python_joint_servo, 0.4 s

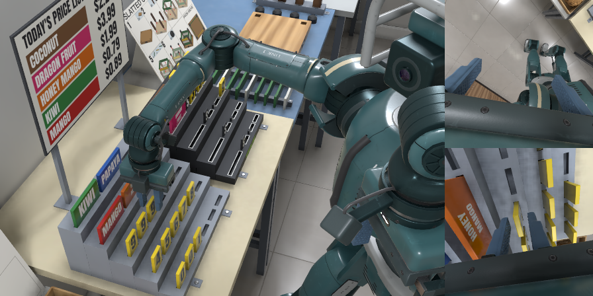R joints 96 44 -104 94 -86 80 -10, 494 -219 134, -1 0 -100, -86 51 0, 28. L joints 13 143 22 95 -30 111 -158, 269 318 543, 0 0 -100, 0 -100 0, 110. Torso joints 421. Base. Camera 516 598 1025, -17 -73 -67, -98 21 1
right.servo_j([1.672, 0.761, -1.817, 1.635, -1.505, 1.397, -0.176])
right.gripper.move(0.028)
left.servo_j([0.229, 2.496, 0.380, 1.650, -0.517, 1.943, -2.765])
left.gripper.move(0.110)
torso.move(0.421)
base.move(0.000, 0.000, 0.000)

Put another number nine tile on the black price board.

right.servo_j([1.657, 0.763, -1.820, 1.635, -1.518, 1.379, -0.176])
